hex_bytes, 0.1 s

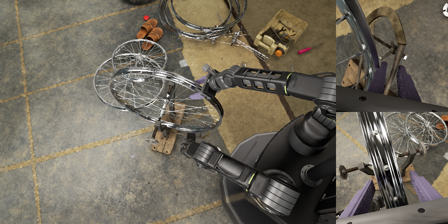R 63 1137 605, -50 83 25, 38 -5 92, 70. L 64 1663 557, 15 80 57, -5 59 -81, 21. Camera 1783, -5 92 40, 100 6 0

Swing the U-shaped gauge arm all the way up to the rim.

7FD8037C68008008005D58057FA7CC7F9807803CB6
